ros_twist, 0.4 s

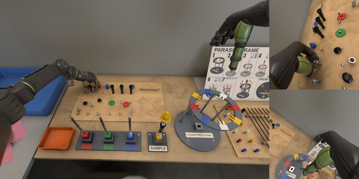R 423 -253 412, 0 0 -100, 100 0 0, 96, tips 15 -12 123, 21 106 124, 4 106 125, -13 107 122, -28 104 102. L 618 251 36, 0 0 -100, -49 87 0, 9, tips 15 -34 124, 24 -58 126, 7 -59 125, -10 -40 66, -21 -39 59. Base. Head 0 49. Camera 101 0 619, 66 0 -75, 0 -100 0

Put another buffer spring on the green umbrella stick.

right_twist: {linear: {x: 0.000, y: 0.000, z: 0.000}, angular: {x: 0.00, y: 0.00, z: 0.00}}
right_gripper: {position: 0.096}
right_thumb: {thumb_x: 0.000, thumb_y: 0.000, thumb_z: 0.000}
right_index: {index_x: 0.000, index_y: 0.000, index_z: 0.000}
right_middle: {middle_x: 0.000, middle_y: 0.000, middle_z: 0.000}
right_ring: {ring_x: 0.000, ring_y: 0.000, ring_z: 0.000}
right_little: {little_x: 0.000, little_y: 0.000, little_z: 0.000}
left_twist: {linear: {x: 0.000, y: 0.000, z: 0.000}, angular: {x: 0.00, y: 0.00, z: -0.02}}
left_gripper: {position: 0.007}
left_thumb: {thumb_x: 0.000, thumb_y: 0.012, thumb_z: 0.000}
left_index: {index_x: 0.000, index_y: -0.008, index_z: 0.000}
left_middle: {middle_x: 0.000, middle_y: 0.014, middle_z: 0.001}
left_ring: {ring_x: 0.000, ring_y: 0.000, ring_z: 0.000}
left_little: {little_x: 0.000, little_y: 0.000, little_z: 0.000}
cmd_vel: {linear: {x: 0.000, y: 0.000}, angular: {z: 0.000}}
head: {pan: 0.00, tilt: 0.00}
